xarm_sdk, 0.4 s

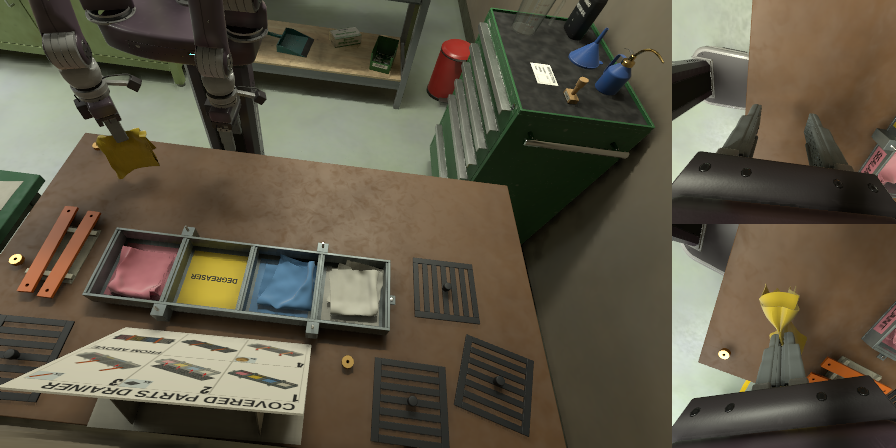R 419 -64 157, 1 1 -100, 78 62 1, 4. L 360 206 136, 0 0 -100, 100 0 0, 55. Base. Camera 1020 488 812, -53 2 -85, -8 99 8
right.set_servo_cartesian([418.5, -63.8, 156.8, 179.5, 0.1, 128.7])
right.set_gripper_position(38)
left.set_servo_cartesian([360.2, 205.6, 136.0, -180.0, -0.2, 89.9])
left.set_gripper_position(494)
base.move(0.0, 0.0, 0.0)

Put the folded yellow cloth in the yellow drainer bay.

right.set_servo_cartesian([418.5, -65.0, 157.0, 179.5, 0.0, 115.6])
right.set_gripper_position(0)
left.set_servo_cartesian([360.4, 205.8, 135.9, -180.0, -0.3, 89.9])
base.move(-0.1, -0.1, 0.0)
